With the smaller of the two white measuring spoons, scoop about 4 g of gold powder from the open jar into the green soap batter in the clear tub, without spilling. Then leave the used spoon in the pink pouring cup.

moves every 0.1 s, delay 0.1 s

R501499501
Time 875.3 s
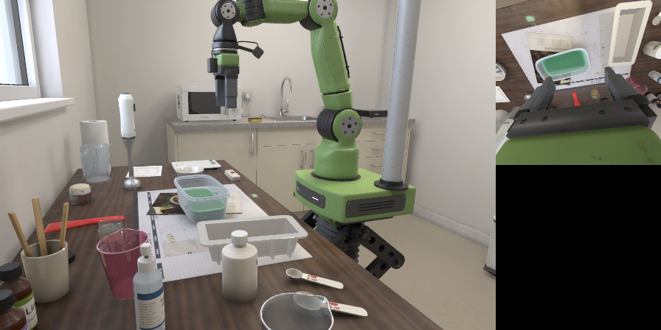C512 R484508481500600500532500405094e547443499

R500500501500498501500
R497502500501495501500
R493504497502490503500
R489508494503484505500
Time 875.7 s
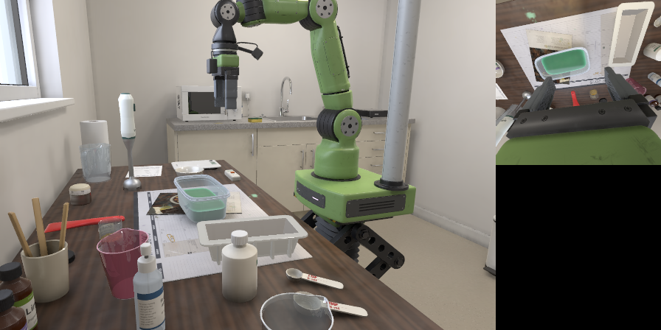C512 R483509480498600501540502408094e546443498

R485512492504478507500
R480515490506473509500
R478517488507469510500
R477518487507467510500
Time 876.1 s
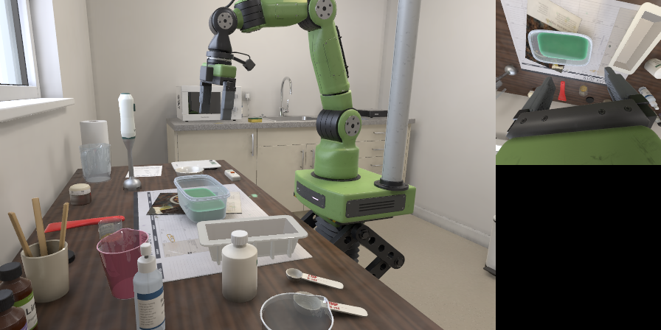C512 R475515475485599506570515430094e544445492

R476518486506467510500
R476517486506467511500
R476518486507467511500
R476519486508467510500
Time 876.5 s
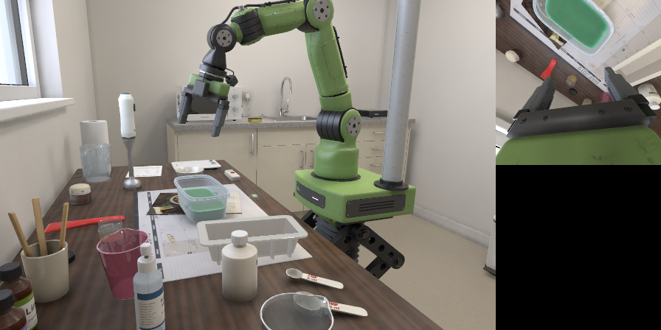C512 R465523470470595504590530468094e542446489

R476520485510467510500
R476520485511468510500
R477521485512468510500
R477522485514469509500
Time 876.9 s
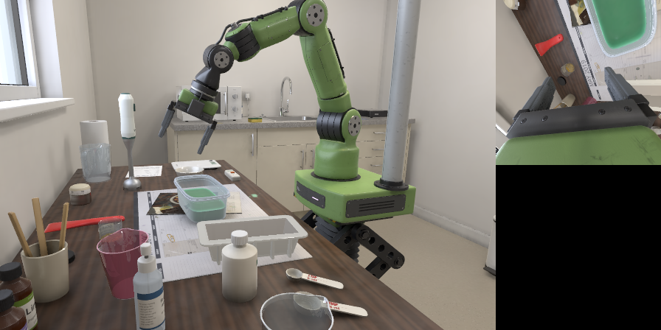C512 R454533462454589500586545524094e535451481

R477523486516470510500
R476524486517471510500
R476524486518472510500
R476524486519472510484
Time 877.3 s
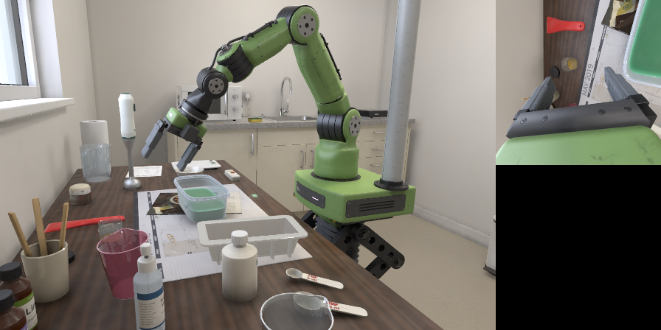C512 R443544455442582499560543568094e528458472

R477525486519473511500
R477526486519473511500
R477525486519473511500
R478524486519474510500
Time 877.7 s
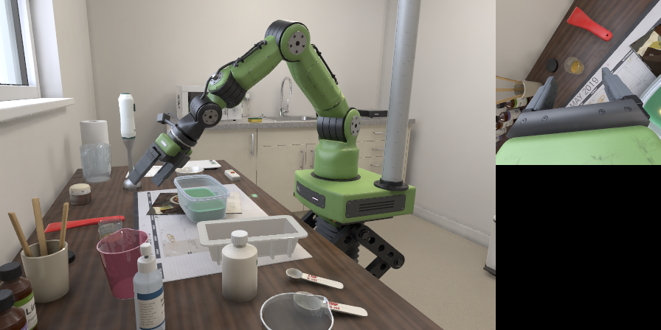C512 R434554450432573497526528593078e523467465

R480522487518476509500
R484519488515480508500
R489513492510485506500
R493508495506491504500
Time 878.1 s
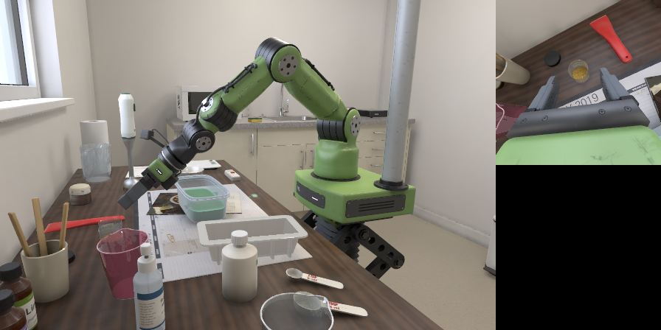C512 R426563444425566490489503599078e517480458

R496503499503495502500
hold
hold
hold
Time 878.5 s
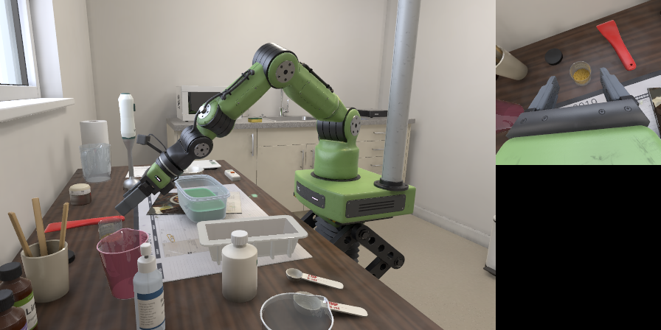C512 R425565443425565489485500599078e516482457

hold
hold
R501497502
hold
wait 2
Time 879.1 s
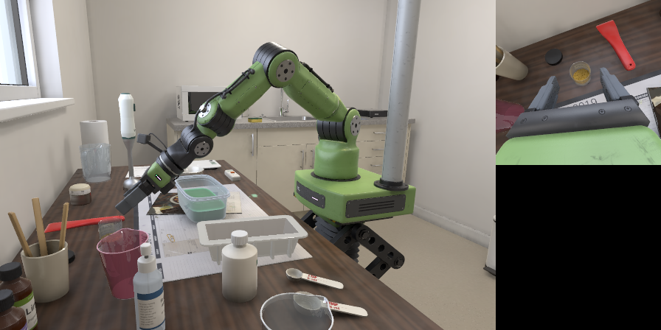C512 R425564443425565489485500599078e516481457

R498504501500500500497
R494510501
R490518501
R486524501500500501497
R486522501
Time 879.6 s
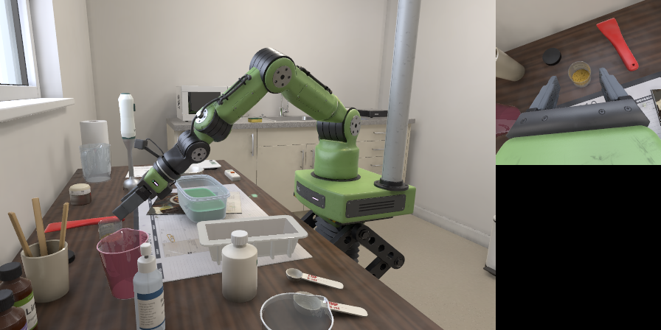C512 R421570443425565489485500599072e512489457

R489517501
R491512500499500500500
R491511500
R491509500
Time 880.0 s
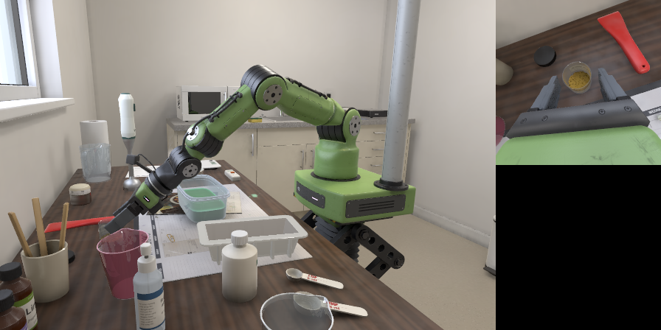C512 R417577443424564489485500599072e509495457

R493506500500500500497
R496503500500500500497
hold
hold
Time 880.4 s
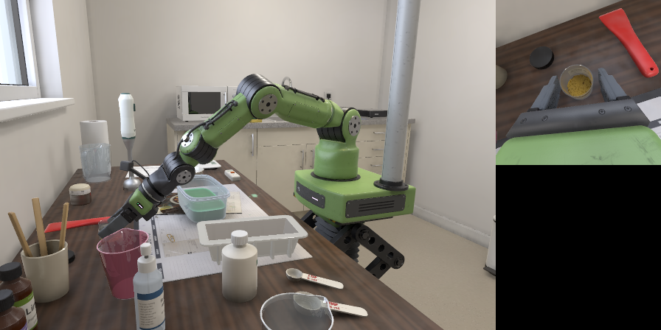C512 R413581442424564489485500599069e506500457

R501498501500500500497
hold
R501498501500500500497
hold
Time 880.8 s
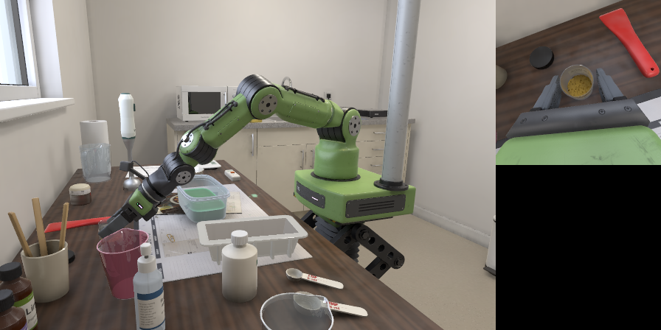C512 R413581442424564489485500599066e506500457

R501499502500500500497
hold
R500499501500500500497
hold
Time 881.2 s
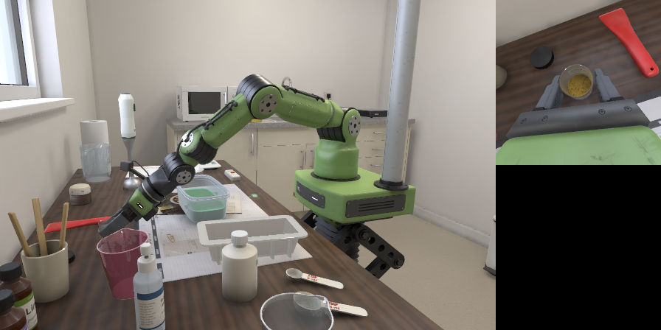C512 R413581442424565489485500599057e506500457

R501498501499500500497
hold
R501498501500500500497
hold
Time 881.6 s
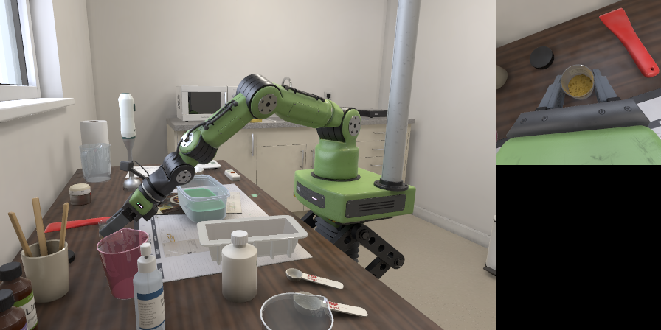C512 R414581442424565489485500599054e506500457

R500499501
hold
hold
hold
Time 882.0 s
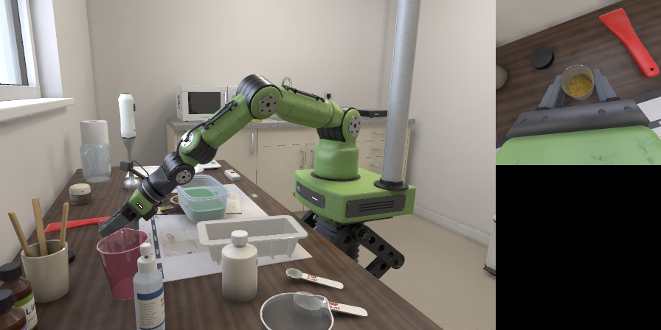C512 R413581442424565489485500599053e506500457

R501493501
R501484501
R501470501
R501459501
R501452503
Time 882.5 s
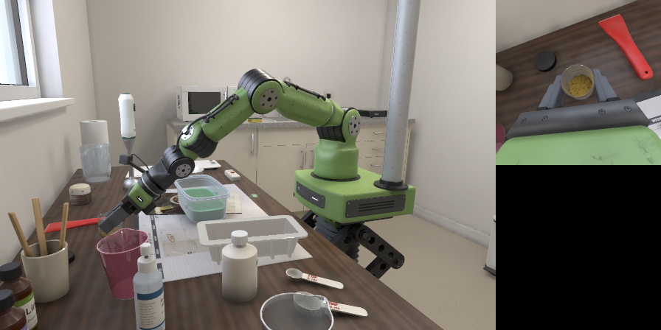C512 R414575442425565489485500599053e508495458

R504452507500502500500
R515461520500508500500
R526472535500514500500
R534485547500519500500
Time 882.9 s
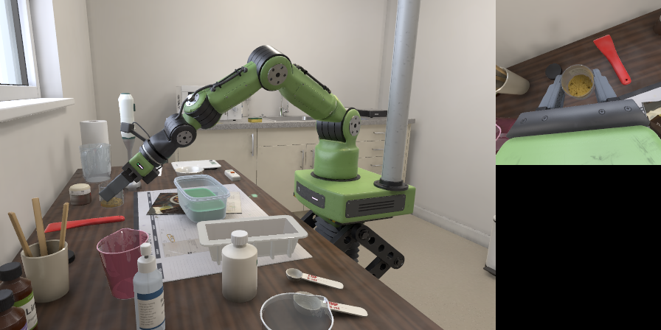C512 R418555448424565495493500600053e517477460

R538495553500521500500
R540500556500522500500
R540500556500522500500
R541499556501522500500
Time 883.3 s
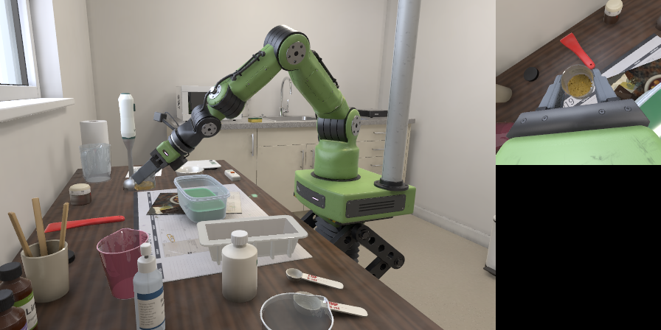C512 R432553467425565514519500598053e523471460

R542499556501523500500
R542499555500523500500
R542499555500522500500
R543500555501522500500
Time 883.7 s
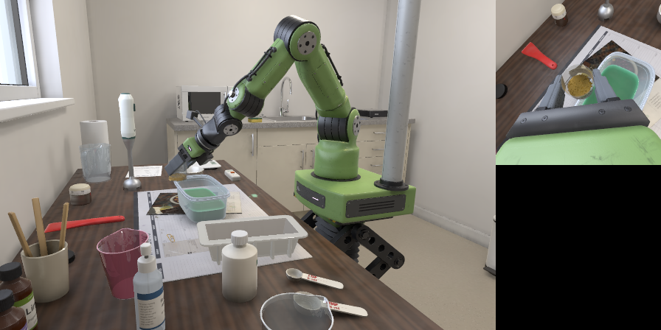C512 R449553490433564537549501587053e529465461

R543500556501523500500
R543500555500523500500
R544500555500522500500
R542503552500521499500
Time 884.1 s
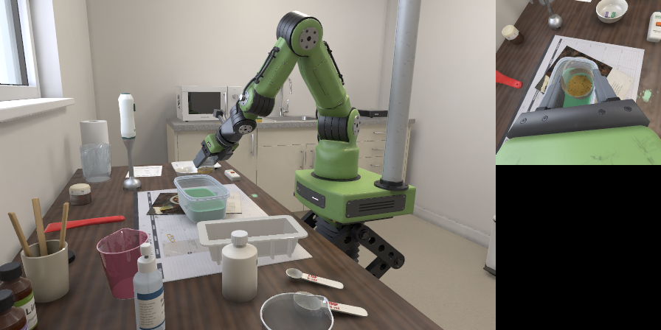C512 R469553516451564558577501564053e530462465

R539509548500520499500
R526524534501515500500
R513538518501508500500
R504543506500503500500
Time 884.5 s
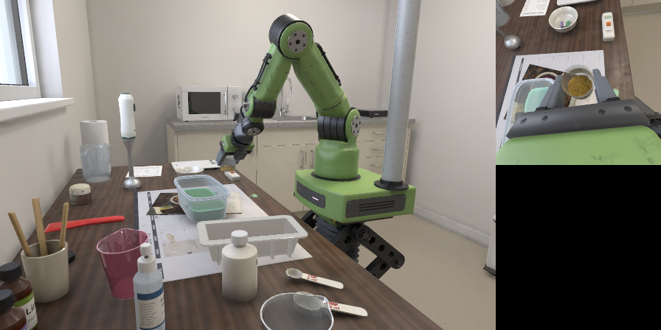C512 R482560533466564569590500544053e520471463

R500540501
R499530500
R499520500
R500513500
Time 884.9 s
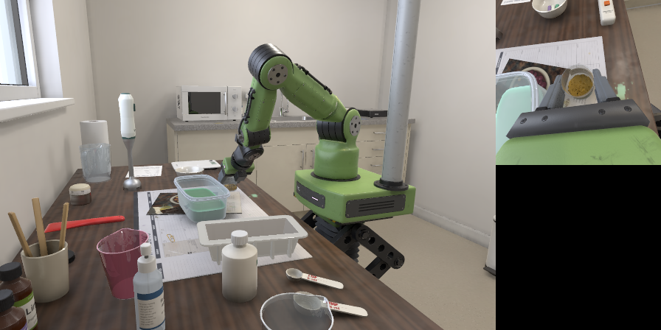C512 R482575533468564570591500542053e513483460

R501509500500500500519
R501504500
R500501501
hold
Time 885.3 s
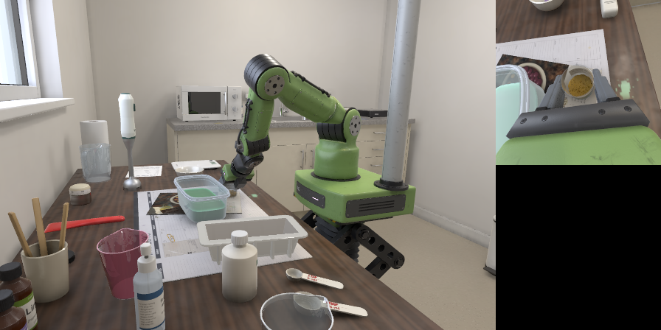C512 R482579533468564570591500542063e511489458

hold
hold
hold
hold
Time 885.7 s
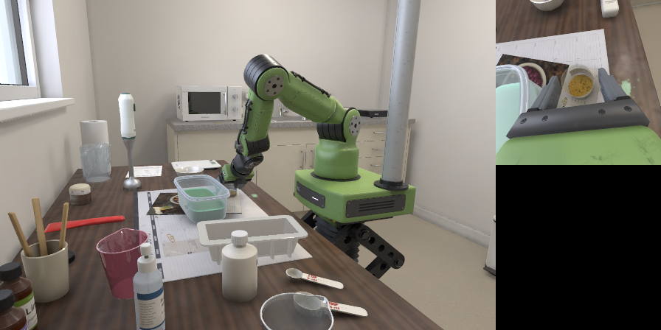C512 R482579533468564570591500542072e511489458

R502493499
R502485497
R504473495
R504463492
R504458485500499500500
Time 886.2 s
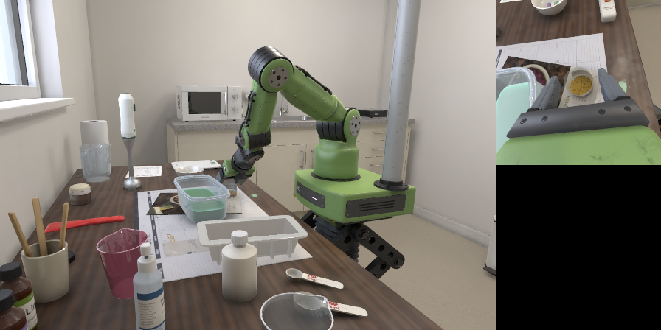C512 R483571531467564570591500542072e517477460

R502460482
R501475488500499500500
R500491496e505490508
R500499500500500500466e496496510
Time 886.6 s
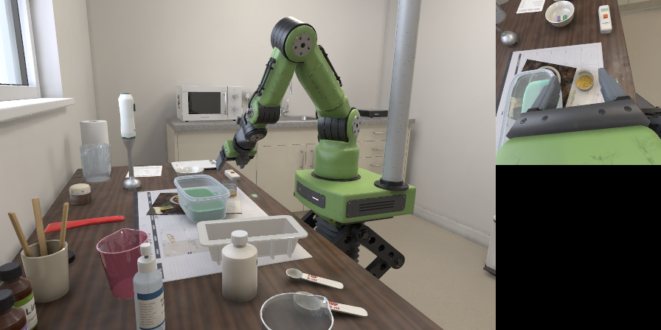C512 R484558525466564569590501544072e527466462

R496497483501497500500e506497498
R491493458501492501500e520498484
R489491441501490502500e527499478
R488493436501489502500
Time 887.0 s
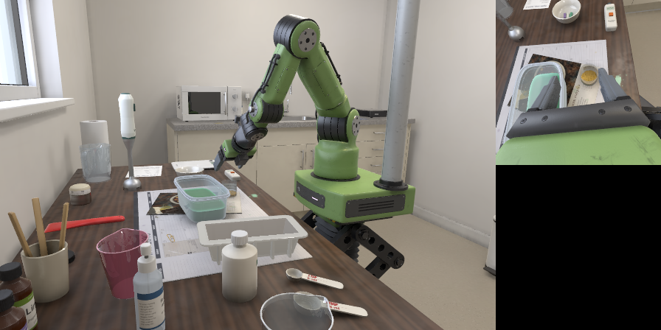C512 R482557517463564567587500548070e530465461

R490495436501489501500
R494496436501488501500
R502497436501488501500
R510498437501489502500
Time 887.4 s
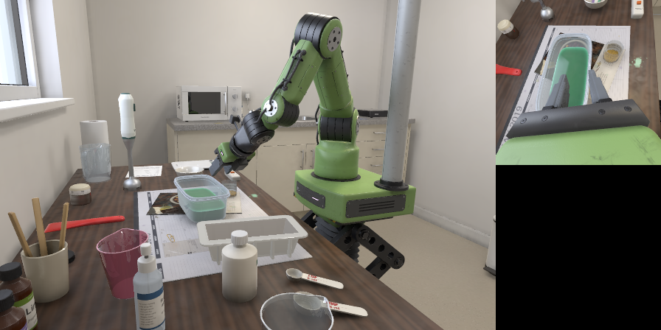C512 R478554485449561560577501564038e543467450

R518499439501489502500
R524500440501489501500
R528500442501490501500
R529500443501490501500
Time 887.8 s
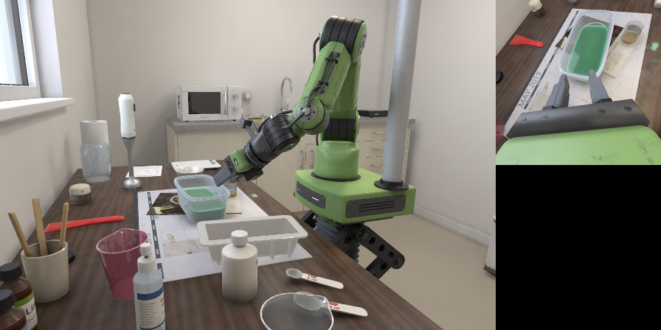C512 R486554458439559552566501575038e556471443

R529501443501490501500
R529501443500490501500
R529502444500490501500
R531503444501489502500
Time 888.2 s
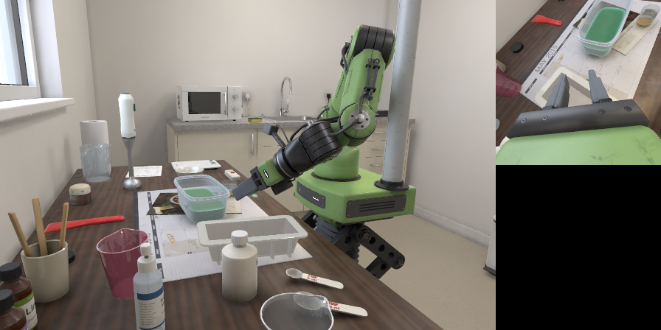C512 R497555436432558545555501583038e566475438

R533506450501490502500
R536510458501491501500
R538514467500492501500
R539518472500493501500
